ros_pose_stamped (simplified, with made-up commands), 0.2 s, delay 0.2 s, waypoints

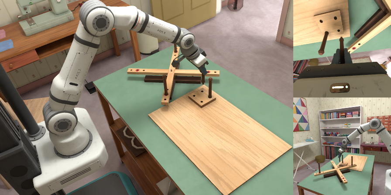R 712 -20 134, 42 -1 -91, 2 100 0, 13. Base. Camera 115 -828 873, 26 71 -65, 88 -45 -14
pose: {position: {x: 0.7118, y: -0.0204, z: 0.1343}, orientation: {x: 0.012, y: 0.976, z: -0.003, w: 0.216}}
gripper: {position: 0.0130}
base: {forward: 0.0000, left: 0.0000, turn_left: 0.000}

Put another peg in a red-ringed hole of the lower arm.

pose: {position: {x: 0.7726, y: 0.0280, z: 0.1651}, orientation: {x: -0.020, y: 0.976, z: 0.004, w: 0.215}}
gripper: {position: 0.0000}
base: {forward: -0.0005, left: 0.0000, turn_left: 0.000}
